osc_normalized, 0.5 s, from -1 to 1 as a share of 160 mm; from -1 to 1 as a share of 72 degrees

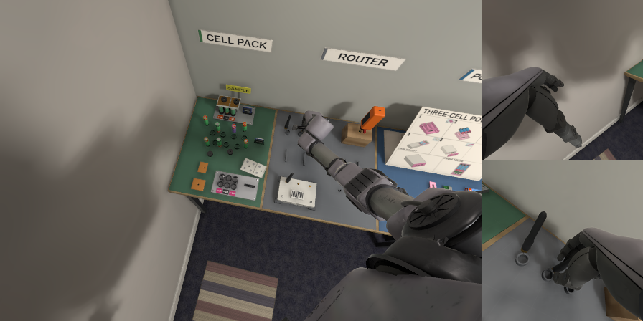R 401 -593 37, 0 0 -100, 61 -79 0, 25, tips 15 27 124, 22 67 125, 5 67 125, -11 40 66, -27 38 59. L 196 293 269, 22 -20 -96, -89 -45 -11, 96, tips 15 12 123, 26 -105 124, 5 -106 125, -16 -106 122, -40 -102 103. Base. Camera 202 -37 960, 27 -24 -93, -66 -75 0

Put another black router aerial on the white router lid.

[0.000, 0.000, 0.000, 0.000, 0.000, 0.000, 0.72, 0.000, 0.033, 0.000, 0.001, -0.042, 0.000, 0.000, -0.041, 0.000, 0.000, 0.000, 0.000, 0.000, 0.000, 0.000, 0.000, 0.000, 0.000, 0.000, 0.000, 0.000, -1.00, 0.000, 0.000, 0.000, 0.000, 0.000, 0.000, 0.000, 0.000, 0.000, 0.000, 0.000, 0.000, 0.000, 0.000, 0.000, 0.000, 0.000, 0.000]
